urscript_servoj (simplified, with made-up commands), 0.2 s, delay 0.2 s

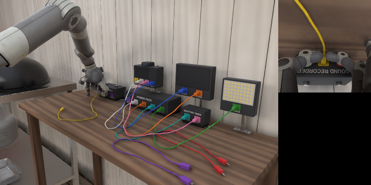R joints 1 55 44 81 -76 55 -41, 742 290 35, 37 3 -93, 0 100 3, 5, tips 0 -16 159, 30 99 175, 0 12 161, -30 103 173. Torso joints 722. Base. Camera -51 -783 392, 70 67 -25, 69 -72 0
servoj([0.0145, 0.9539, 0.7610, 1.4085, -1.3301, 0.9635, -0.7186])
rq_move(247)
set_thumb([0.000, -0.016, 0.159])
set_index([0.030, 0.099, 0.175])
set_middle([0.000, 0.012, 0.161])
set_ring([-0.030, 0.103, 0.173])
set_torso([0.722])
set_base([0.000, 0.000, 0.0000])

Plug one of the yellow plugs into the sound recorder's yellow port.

servoj([0.0294, 0.9450, 0.7809, 1.4345, -1.3477, 0.9695, -0.7026])
rq_move(255)
set_thumb([0.000, -0.017, 0.159])
set_middle([0.000, 0.013, 0.161])
